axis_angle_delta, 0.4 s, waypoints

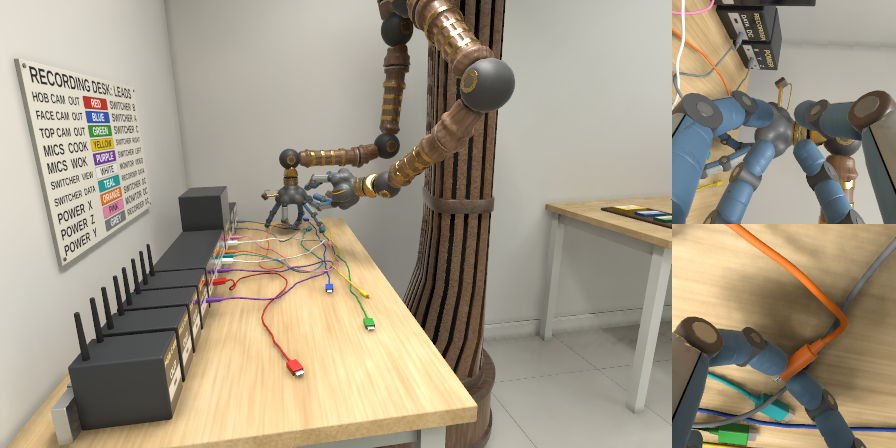R 510 -80 15, 0 0 -100, -35 -94 0, 8, tips 0 -11 162, 129 0 171, -1 17 162, -133 0 167. L 391 164 207, 85 -50 -15, 45 56 69, 31, tips 0 25 179, 26 0 179, 0 -26 179, -26 0 179. Base. Camera 222 1488 436, 7 -97 -25, -100 -6 -3

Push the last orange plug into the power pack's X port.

right position: -0.1 0.0 2.7; rotation: -0.22 0.97 -0.12 0.1; gripper: 0.0; thumb: 0.0 0.3 -0.1; index: -1.0 0.0 0.5; middle: 0.0 -0.5 -0.3; ring: 1.4 0.0 0.8
left position: 0.0 0.0 0.0; gripper: 3.2; index: 0.0 0.0 0.0; middle: 0.0 0.0 0.0; ring: 0.0 0.0 0.0
base: 0.0 0.0 0.0
